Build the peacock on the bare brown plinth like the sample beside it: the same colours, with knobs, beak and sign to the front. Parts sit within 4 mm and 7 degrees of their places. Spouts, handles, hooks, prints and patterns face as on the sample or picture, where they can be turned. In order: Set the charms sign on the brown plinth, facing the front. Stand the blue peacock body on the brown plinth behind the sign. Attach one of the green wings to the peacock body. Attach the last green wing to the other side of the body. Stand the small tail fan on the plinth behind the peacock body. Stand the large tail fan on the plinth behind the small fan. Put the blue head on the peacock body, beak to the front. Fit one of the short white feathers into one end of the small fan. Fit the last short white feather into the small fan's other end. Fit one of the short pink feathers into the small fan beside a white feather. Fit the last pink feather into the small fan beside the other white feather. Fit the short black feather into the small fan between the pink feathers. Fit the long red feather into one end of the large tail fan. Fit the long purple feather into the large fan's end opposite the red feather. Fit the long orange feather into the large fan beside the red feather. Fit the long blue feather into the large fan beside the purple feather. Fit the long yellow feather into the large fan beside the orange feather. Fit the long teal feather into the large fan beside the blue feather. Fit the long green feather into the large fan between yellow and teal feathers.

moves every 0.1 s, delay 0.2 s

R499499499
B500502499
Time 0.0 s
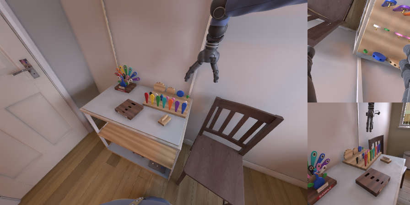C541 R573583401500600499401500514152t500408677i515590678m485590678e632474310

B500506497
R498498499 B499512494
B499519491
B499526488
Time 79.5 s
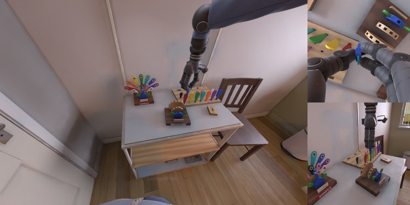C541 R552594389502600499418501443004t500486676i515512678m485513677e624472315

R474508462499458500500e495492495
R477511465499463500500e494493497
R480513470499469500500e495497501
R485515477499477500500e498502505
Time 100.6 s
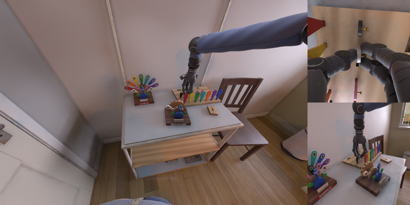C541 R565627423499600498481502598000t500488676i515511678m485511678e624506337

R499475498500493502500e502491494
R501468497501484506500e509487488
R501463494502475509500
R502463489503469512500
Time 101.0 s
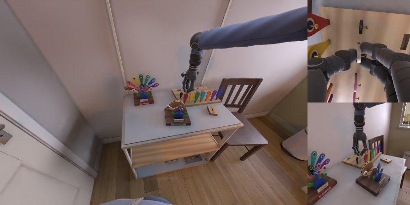C541 R565619423497600498474501597000t500488676i515511677m485511678e626501334

R503466485504465513500
R504472482506464513500e530493472
R504476479508464514500e531495470
R504482475509464514500
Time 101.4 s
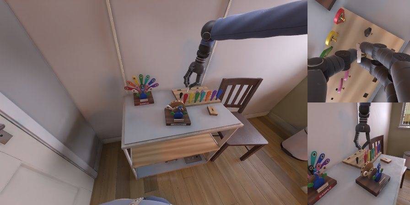C541 R566604419481598498435488575000t500488676i515511677m485511678e637496323

R505486473511464514500
R506492473513465514500
R506495473515466514500e537514467
R505499473516467514500e535516468
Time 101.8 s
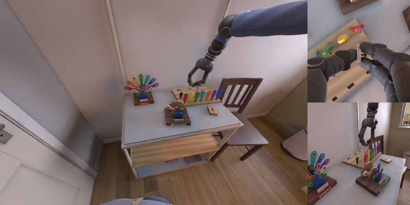C541 R568597409463593498411465531000t500488676i515511677m485511678e652497309

R504502473518468514500e533519469
R504505473519469514500e532522469
R504507473521469514500e531527470
R504509473522470514500e533539472
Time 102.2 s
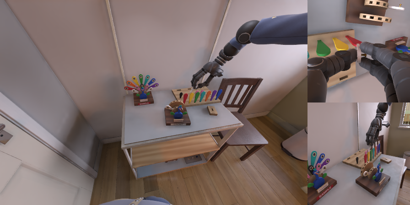C541 R569597400448585498416448485000t500488676i515511677m485511678e662501299

R503511474523472514500
R502515474525473514500
R499516475526474514500
R497518476526477514500
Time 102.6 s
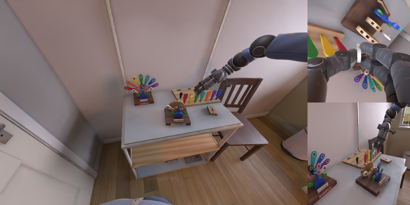C541 R571601389433574498444447437000t500488676i515511677m485511678e675514287

R495519478525480513500e517537480
R493520482523483511500e514535485
R489520485521485510500
R486517490517488508500
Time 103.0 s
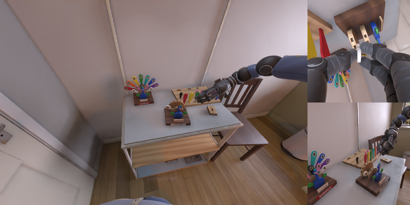C541 R570608380420560497480469407000t500488676i515511677m485511678e683527277

R486514493514491507500
R487509496510494505500
R490506497507497503500
R494502499
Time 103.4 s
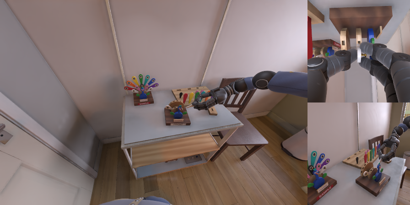C541 R565616375414550496500493400000t500488676i515511677m485511678e685535276

hold
R499499500500500500500
hold
R498499499
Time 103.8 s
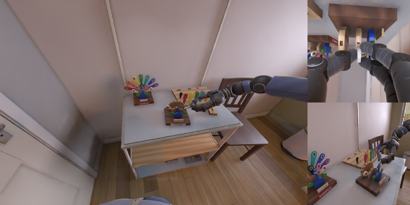C541 R563618375412548497503499400000t500488676i515511677m485511678e686537277

R496499499498500499500
R494500499496500499500
R493500500497499499500
R495501500
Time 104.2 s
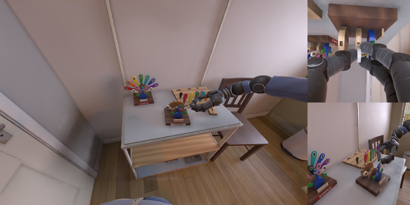C541 R562618375413549496503497400000t500488676i515511677m485511678e685537278

R496500499
R496500498
R495500499
R495500500
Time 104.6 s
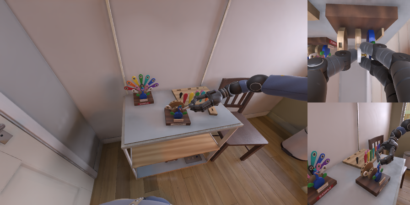C541 R560619374413549494504495400000t500488676i515511677m485511678e684537280

hold
hold
R498499499
hold
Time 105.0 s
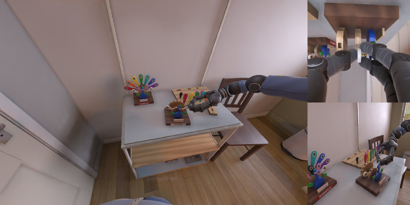C541 R559619375413549494504495400000t500488676i515511677m485511677e684537280

hold
R496499499500500498500
R493499499500500496500
R491499499500500496500
R492500499500500497500
R493501499500500498500
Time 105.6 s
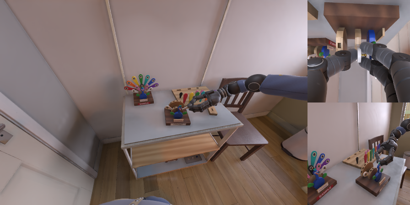C541 R558619374414551494504495400000t500488676i515511677m485511677e683536281

R493501499e497497505
R494501499
hold
hold
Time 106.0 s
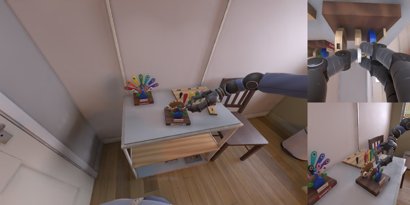C541 R556620374416553494503495400000t500488676i515511677m485511677e682534284

Rt500507497i500494498m500493498
R498499499t500501500i500499500m500499500
Rt500499500i500501500m500501500
R499499499t500498500i500503500m500503500
Rt500497500i500504500m500504500
R500497499
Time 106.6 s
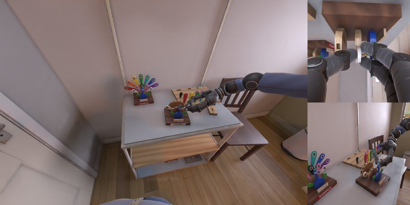C541 R555620374416553494503495400003t500486676i515512678m485512678e682534283

R505494500t500498500
R511491500499501499500t500498500i500502500m500502500
R518486501496503497500m500501500
R523481502492506495500t500498500m500501500
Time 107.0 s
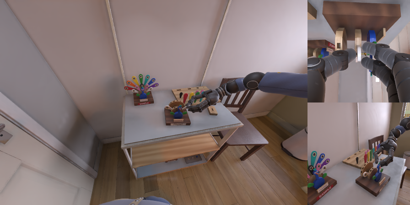C541 R558618374416554494503494400010t500483676i515516678m485516678e683533282

R525478506485511491500i500501500
R524478510479516488500m500501500
R519480515475520485500e488471512
R516483519474523484500
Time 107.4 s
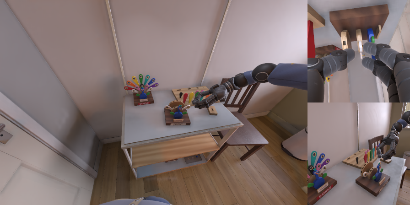C541 R568610377422562495486476404013t500482676i515517678m485517678e683528279

R511486521474525483500
R509489522475526483500
R507491523477527482500
R506493524479529482500e472472532
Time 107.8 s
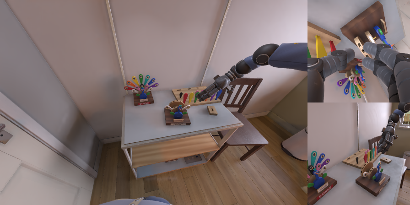C541 R574606385434575495453453425013t500481676i515517678m485518678e678519284

R504495524481530482500
R503496523483531482500
R502499523484532482500
R502499523486533483500e467483534
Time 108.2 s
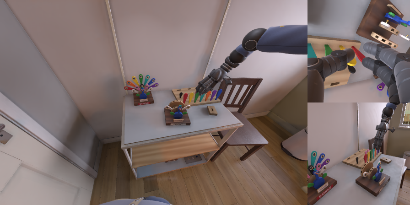C541 R578604395451587495419453466013t500481676i515517678m485518678e668508296

R502501523488534483500e466485533
R502501523490534482500e464486533
R501503524492535482500e463491534
R501503525493535483500e462494535
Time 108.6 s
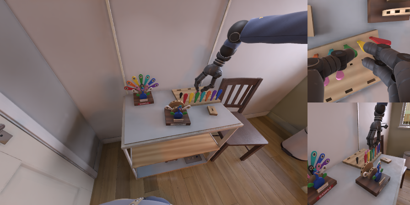C541 R580605404471596495405472517013t500481676i515517678m485518678e655501308

R502505525495535483500e462497534
R502506525498535483500e456491533
R502508525500534483500e453488530
R502509525501533484500e455495530
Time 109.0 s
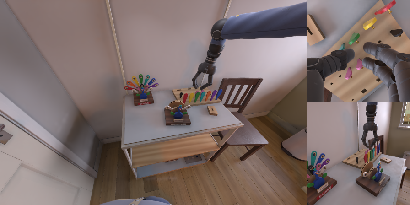C541 R582607415492600495422497563013t500481676i515517678m485518678e640498321

R503511523502529486500e463505528
R504514519503525488500e466505524
R504516514504520490500e470502518
R503514509504516491500e477504515
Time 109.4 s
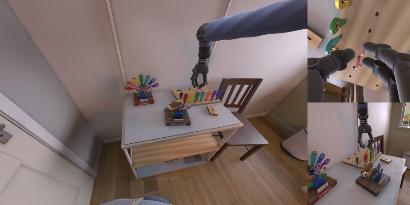C541 R584612425511599495458509590013t500481676i515517678m485518678e623495332

R502511504503511494500e487507511
R501509501502507496500
R500505500
R499501499501501499500
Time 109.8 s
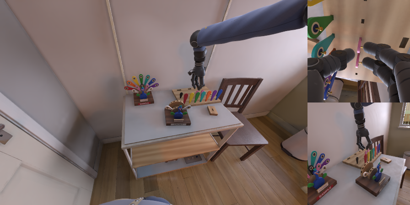C541 R586618428520598495480509598013t500481676i515517678m485518678e614496338

hold
hold
R500505499
R501512499499500500500
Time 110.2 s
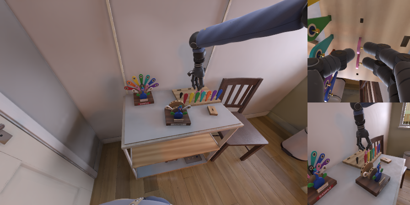C541 R586618428521598496481508598013t500481676i515517678m485518678e613496338

R502516499
R502516499
R502512498
R501508498t500503500i500496500m500496500
